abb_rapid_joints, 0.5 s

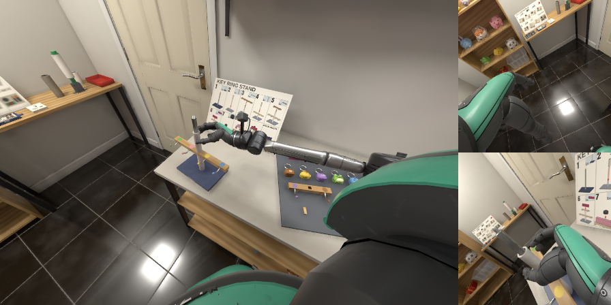R joints 32 59 -50 105 -137 5 -83, 551 -129 1005, 27 92 -27, 96 -28 0, 43, tips 15 18 125, 24 75 125, 7 75 125, -10 41 61, -22 40 57. L joints 81 133 -40 126 108 -82 41, 253 463 1276, 11 -17 -98, -82 -57 1, 96, tips 15 12 123, 21 -106 124, 4 -106 125, -13 -107 122, -28 -104 102. Torso joints 321. Base. Head -25 43. Camera 98 -35 1379, 63 -31 -71, -42 -91 2
T_ROB_R: MoveAbsJ [32.0,58.8,-49.9,104.7,-137.1,4.8,-82.9], vmax, fine, tool0;
T_ROB_R: g_MoveTo 42.6;
T_ROB_R: Set_thumb [15.2,17.7,124.6];
T_ROB_R: Set_index [23.7,75.3,125.3];
T_ROB_R: Set_middle [6.6,75.1,125.3];
T_ROB_R: Set_ring [-9.8,40.7,61.2];
T_ROB_R: Set_little [-21.6,39.5,56.5];
T_ROB_L: MoveAbsJ [81.3,132.5,-39.9,125.8,108.4,-81.6,41.3], vmax, fine, tool0;
T_ROB_L: g_MoveTo 96.0;
T_ROB_L: Set_thumb [15.0,12.0,123.1];
T_ROB_L: Set_index [21.1,-105.7,124.2];
T_ROB_L: Set_middle [4.0,-106.2,125.3];
T_ROB_L: Set_ring [-12.6,-106.9,121.5];
T_ROB_L: Set_little [-28.1,-104.4,102.2];
Set_torso [321.2];
Set_base [0.0,0.0,0.0];
Set_head [-24.9,42.8];

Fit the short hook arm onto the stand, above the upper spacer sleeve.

T_ROB_R: MoveAbsJ [36.1,67.0,-55.7,106.3,-133.4,0.1,-81.9], vmax, fine, tool0;
T_ROB_R: g_MoveTo 42.7;
T_ROB_R: Set_thumb [15.5,17.7,124.8];
T_ROB_R: Set_index [23.4,75.6,125.3];
T_ROB_R: Set_middle [6.6,75.7,125.4];
T_ROB_R: Set_ring [-9.9,40.1,65.4];
T_ROB_R: Set_little [-21.6,39.5,58.5];
Set_head [-25.0,42.7];
